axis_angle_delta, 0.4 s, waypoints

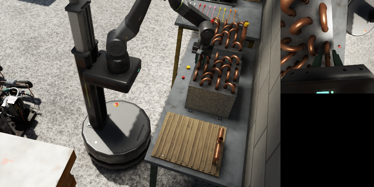R 534 127 232, -1 5 -100, -100 1 1, 32. Base. Camera 602 -1128 1254, -23 64 -73, 94 33 0

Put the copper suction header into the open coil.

position: 0.0 0.0 1.4; rotation: 0.61 -0.79 -0.09 0.4
base: 0.0 0.0 0.0
